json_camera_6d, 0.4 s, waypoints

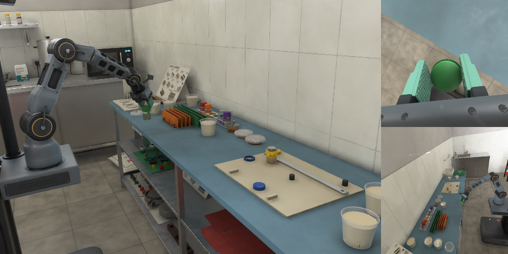R -226 -121 1697, 28 62 73, 90 9 -42, 43. Base. Camera 1390, -4 -95 -30
{"arm": {"position": [-0.226, -0.121, 1.697], "rotation": [0.327, -0.777, 0.538, 0.903, 0.089, -0.420], "gripper": 0.043}, "base": [0.000, 0.000, 0.000]}

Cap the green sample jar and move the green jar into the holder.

{"arm": {"position": [-0.226, -0.120, 1.699], "rotation": [0.328, -0.775, 0.540, 0.903, 0.090, -0.420], "gripper": 0.033}, "base": [0.071, 0.006, 0.174]}
